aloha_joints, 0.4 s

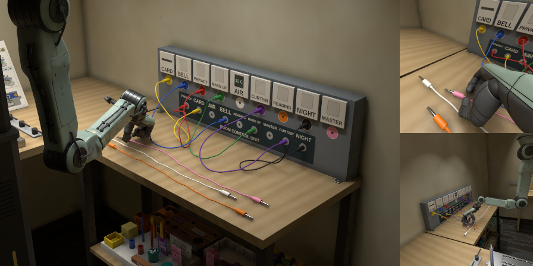R joints -22 -1 104 19 -65 9, 505 285 814, -14 38 -91, 94 33 0, 4, tips 23 39 127, 24 73 129, 8 52 88, -13 48 79. Torso joints 666. Camera -502 -1263 1620, 60 70 -39, 76 -66 0
[-0.385, -0.010, 1.817, 0.333, -1.130, 0.151, 0.04, 0.023, 0.039, 0.127, 0.024, 0.073, 0.129, 0.008, 0.052, 0.088, -0.013, 0.048, 0.079, 0.666]

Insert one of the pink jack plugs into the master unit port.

[-0.386, -0.016, 1.775, 0.339, -1.081, 0.137, 0.06, 0.023, 0.037, 0.129, 0.024, 0.076, 0.130, 0.008, 0.052, 0.089, -0.013, 0.048, 0.080, 0.666]
